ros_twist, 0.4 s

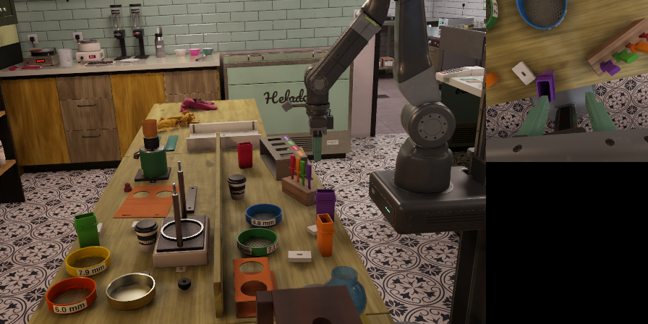R 331 -112 198, 0 0 -100, -14 -99 0, 48. Base. Camera 596 1199 657, -3 -94 -34, -100 5 -4

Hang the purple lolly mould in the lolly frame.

twist: {linear: {x: -0.029, y: 0.115, z: -0.120}, angular: {x: 0.00, y: -0.01, z: -0.10}}
gripper: {position: 0.048}
cmd_vel: {linear: {x: 0.000, y: 0.000}, angular: {z: 0.000}}
